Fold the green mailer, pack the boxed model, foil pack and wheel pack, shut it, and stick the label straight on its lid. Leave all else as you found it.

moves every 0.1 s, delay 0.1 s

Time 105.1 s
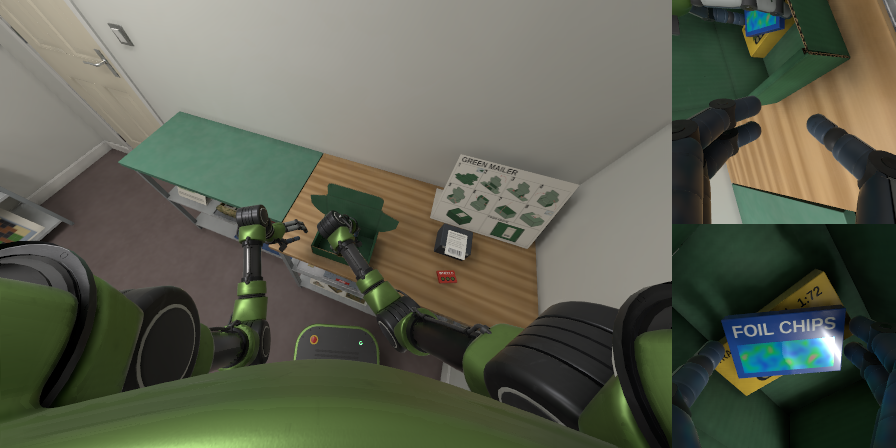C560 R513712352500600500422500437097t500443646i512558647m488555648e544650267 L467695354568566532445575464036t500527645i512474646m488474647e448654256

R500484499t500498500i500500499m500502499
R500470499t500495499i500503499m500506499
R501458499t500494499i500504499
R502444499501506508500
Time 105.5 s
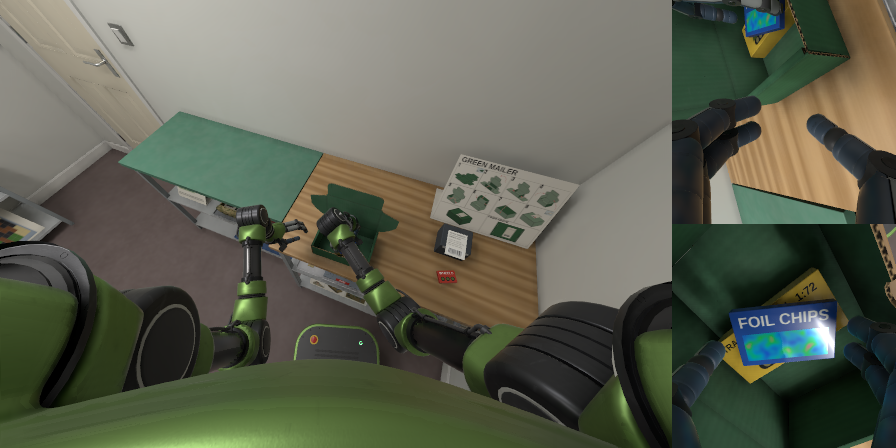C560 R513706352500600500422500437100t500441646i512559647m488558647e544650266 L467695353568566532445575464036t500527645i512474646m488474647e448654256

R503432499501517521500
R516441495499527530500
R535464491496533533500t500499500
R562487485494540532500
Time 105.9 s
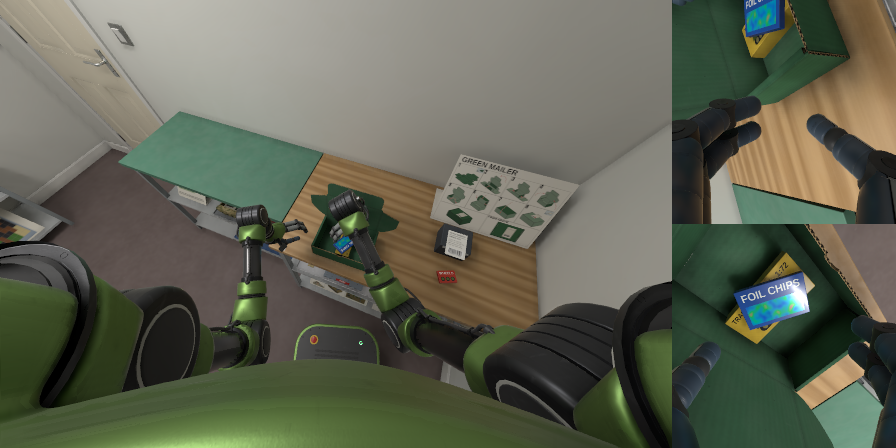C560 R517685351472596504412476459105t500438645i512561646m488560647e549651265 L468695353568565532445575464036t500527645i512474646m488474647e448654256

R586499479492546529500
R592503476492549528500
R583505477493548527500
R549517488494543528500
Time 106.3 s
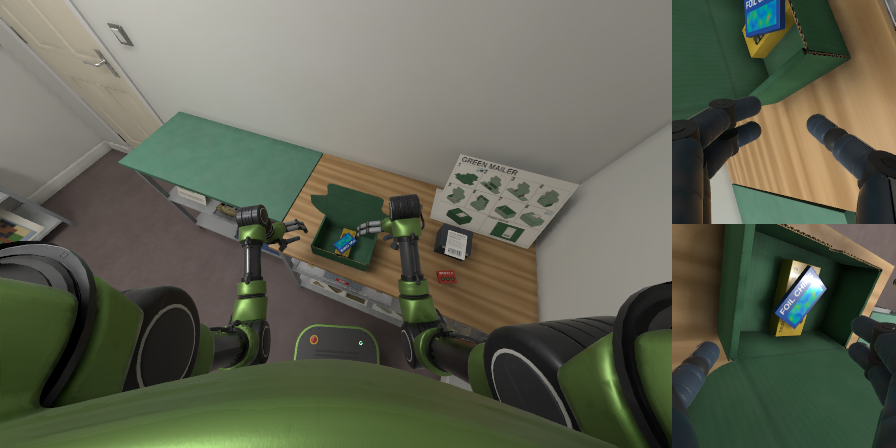C560 R544685344446582520418444511106t500438645i512561646m488560647e558654252 L467695354568566532445575464036t500527645i512474646m488474647e447654256

R509534502494535529500
R486537510495524524500
R485525508496513514500
hold
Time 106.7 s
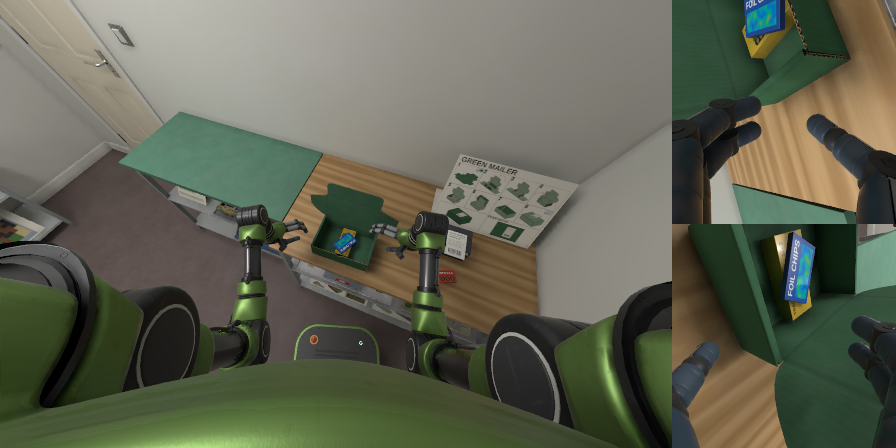C560 R546695346434566535446425538106t500438645i512561646m488560647e559654248 L467695354568566532445575464036t500527645i512474646m488474647e447654256

R498502500
hold
hold
B499501499
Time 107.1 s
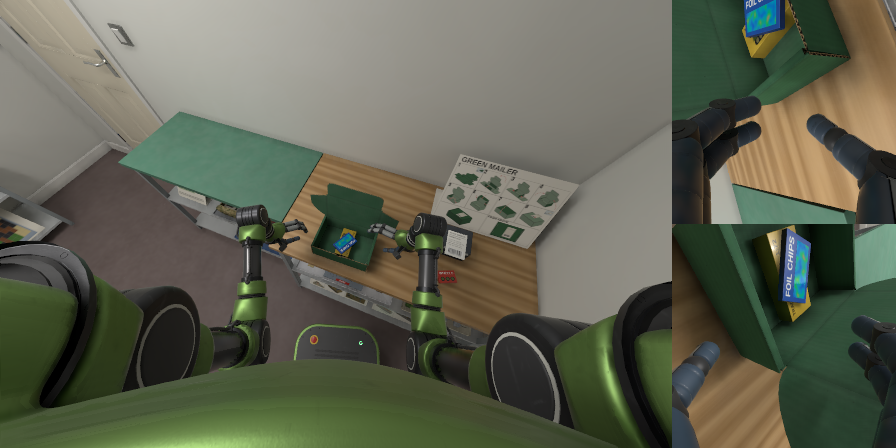C560 R545695346434566536447425539106t500438645i512561646m488560647e559654249 L467695354568566532445575464036t500527645i512474646m488474647e447654256

B496508490
B490521476
B485535461
B480546450
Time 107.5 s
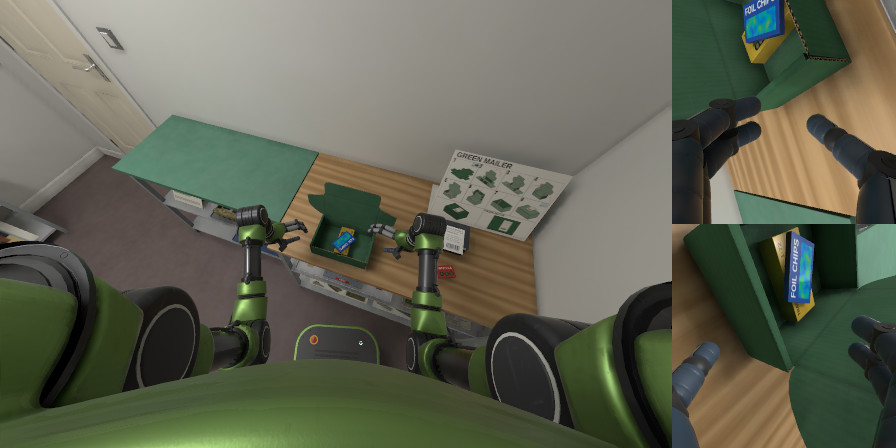C560 R544696346433565535447425539106t500438645i512561646m488560647e558654249 L466695353568566532444575464036t500527645i512474646m488474647e446654255

B478552444
B477552443
B479548446
B483540455
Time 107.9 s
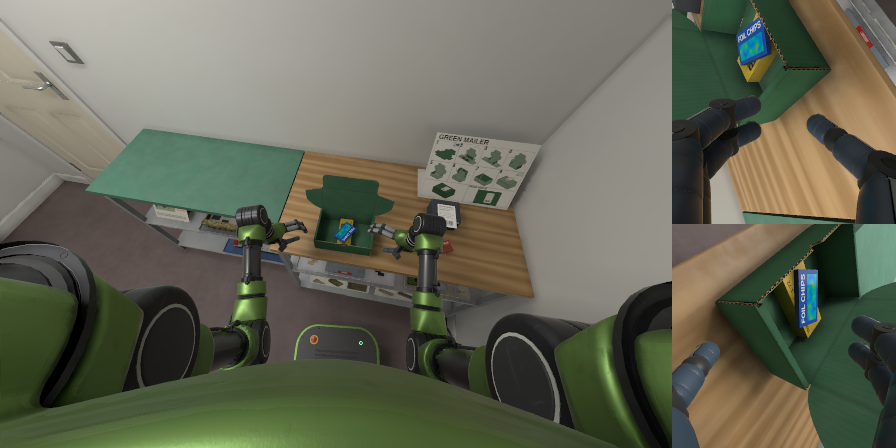C560 R546695347434566536446425539106t500438645i512561646m488560647e561654250 L468695354569565532445575464036t500527645i512474646m488474647e449654258

B488528468
B494514483
hold
hold
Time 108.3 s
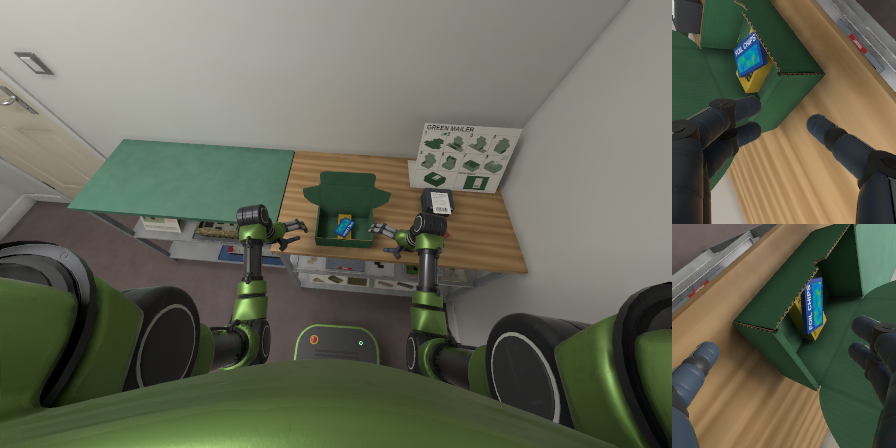C560 R546695347434566536446425539106t500438645i512561646m488560647e561654249 L469695354569565532445575464036t500527645i512474646m488474647e449654257

hold
hold
hold
hold
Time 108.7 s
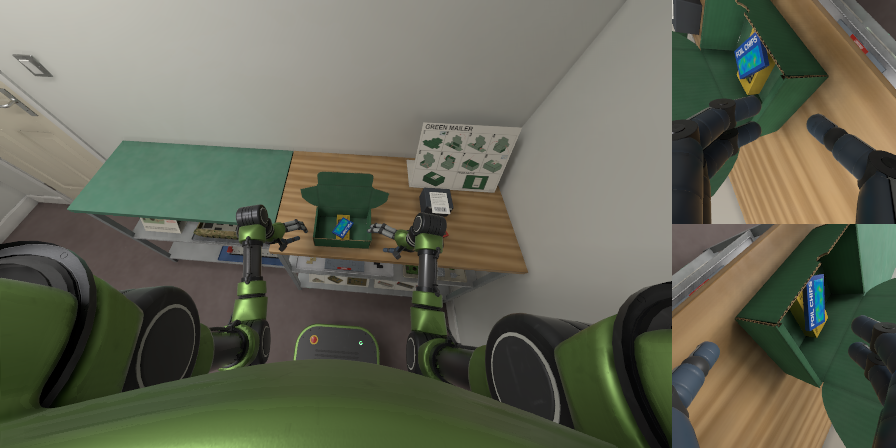C560 R545695346434566535447425539106t500438645i512561646m488560647e558654248 L467695353568566532444575464036t500527645i512474646m488474647e447654256

R499499499
hold
hold
hold
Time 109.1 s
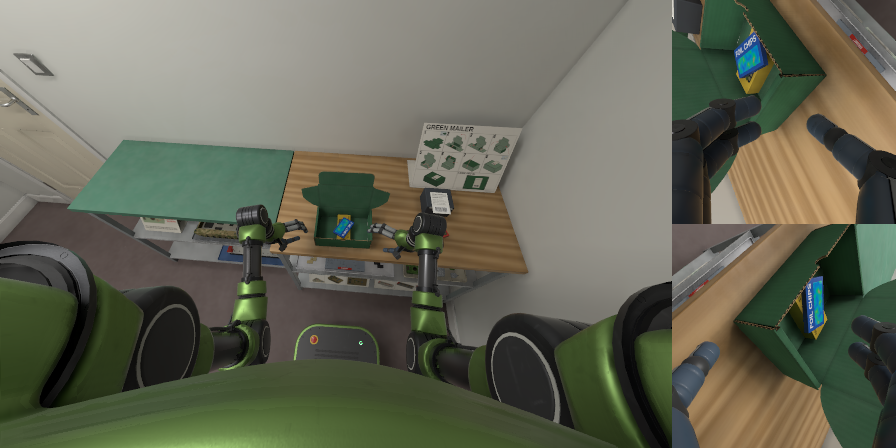C560 R545695346434566536447425539106t500438645i512561646m488560647e559654248 L467695354568566532445575464036t500527645i512474646m488474647e447654256

hold
hold
R523503506504495492500t500502500i500499500
R547507513507489485500t500505501i500496501m500497501
R566510519509484479500t500504500i500496500m500497500
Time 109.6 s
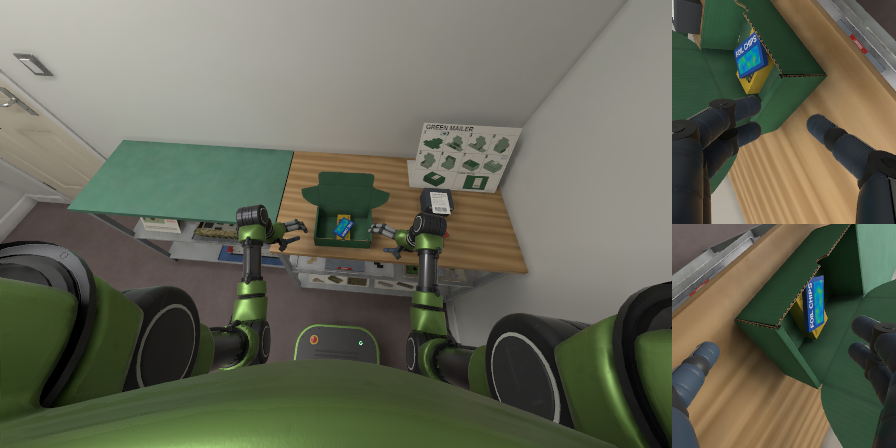C560 R549696347436568535442427536105t500439645i512560646m488560647e560654251 L467695354568566532445575464036t500527645i512474646m488474647e448654257

R571512520508482476500t500504500i500495500m500496500
R572512520506480474500m500497500
R572512520503479472500t500503500m500499500
R571511520501478471500t500508501i500495501m500495501
